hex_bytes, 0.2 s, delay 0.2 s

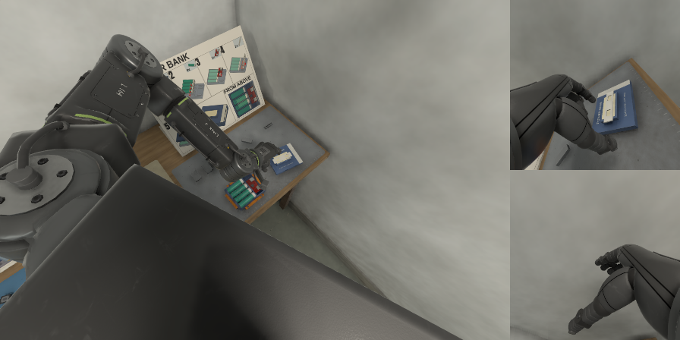R 248 29 304, -42 27 87, 91 13 40, 81, tips 13 -10 103, 18 89 104, 3 90 105, -11 90 102, -24 88 86. L 58 596 337, 20 96 18, -62 27 -74, 42, tips 13 -2 105, 13 -76 106, 5 -36 62, -8 -34 55, -18 -33 50. Base. Head 28 63. Camera 666, 0 89 45, 100 0 0

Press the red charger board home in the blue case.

8008008008008008000008008008008008008008008008008008008008008008008278857CA8A27D0ACA79C800800800800800800800800800800800800800800800800800800800800
